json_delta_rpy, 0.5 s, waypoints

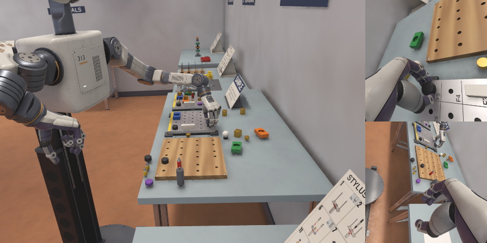R 295 -381 254, 0 1 -100, 26 97 0, 39, tips 15 20 124, 24 74 126, 6 74 125, -10 40 66, -22 39 59. L 492 378 33, 0 -1 -100, -72 69 -1, 22, tips 15 -29 124, 24 -66 125, 6 -66 124, -10 -43 56, -22 -42 51. Base. Camera 792 -872 589, -31 87 -39, 95 31 -5

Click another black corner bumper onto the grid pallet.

{"right": {"position": {"x": -0.2, "y": 0.0, "z": 0.0}, "thumb": {"thumb_x": 0.1, "thumb_y": -0.1, "thumb_z": 0.0}, "index": {"index_x": -0.7, "index_y": -0.1, "index_z": 0.0}, "middle": {"middle_x": 0.1, "middle_y": 0.6, "middle_z": -0.1}, "ring": {"ring_x": 0.0, "ring_y": 0.0, "ring_z": 0.2}, "little": {"little_x": 0.2, "little_y": 0.2, "little_z": -0.3}}, "left": {"position": {"x": 0.0, "y": 0.1, "z": -14.0}, "grip": 0.07, "thumb": {"thumb_x": 3.0, "thumb_y": -27.6, "thumb_z": -10.8}, "index": {"index_x": -2.2, "index_y": 14.3, "index_z": -4.5}, "middle": {"middle_x": -0.4, "middle_y": 13.4, "middle_z": -5.6}, "ring": {"ring_x": -0.1, "ring_y": -0.3, "ring_z": -0.2}, "little": {"little_x": 0.6, "little_y": 0.8, "little_z": 0.6}}}
